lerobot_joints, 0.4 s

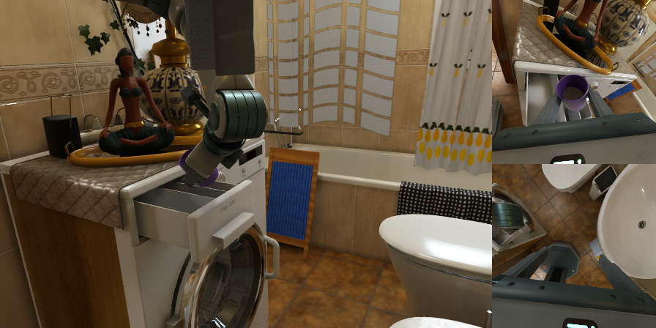R joints 89 35 -79 124 96 -99 89, 483 -129 1101, 0 0 -100, 0 -100 0, 128. L joints 84 16 -128 94 -97 108 43, 508 291 876, -16 82 -55, 70 48 52, 60. Torso joints 786. Camera 430 -424 1100, 23 93 -29, 97 -26 -4
{"right_j1.pos": 89.4, "right_j2.pos": 35.0, "right_j3.pos": -78.7, "right_j4.pos": 123.7, "right_j5.pos": 95.5, "right_j6.pos": -99.4, "right_j7.pos": 89.0, "right_grip.pos": 100, "left_j1.pos": 83.9, "left_j2.pos": 16.0, "left_j3.pos": -128.0, "left_j4.pos": 93.9, "left_j5.pos": -96.9, "left_j6.pos": 107.7, "left_j7.pos": 42.5, "left_grip.pos": 47, "t1.pos": 785.9}

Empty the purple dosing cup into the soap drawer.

{"right_j1.pos": 89.4, "right_j2.pos": 35.0, "right_j3.pos": -78.7, "right_j4.pos": 123.7, "right_j5.pos": 95.5, "right_j6.pos": -99.4, "right_j7.pos": 89.1, "right_grip.pos": 100, "left_j1.pos": 82.8, "left_j2.pos": 16.1, "left_j3.pos": -127.5, "left_j4.pos": 92.7, "left_j5.pos": -96.4, "left_j6.pos": 109.6, "left_j7.pos": 62.7, "left_grip.pos": 33, "t1.pos": 785.9}
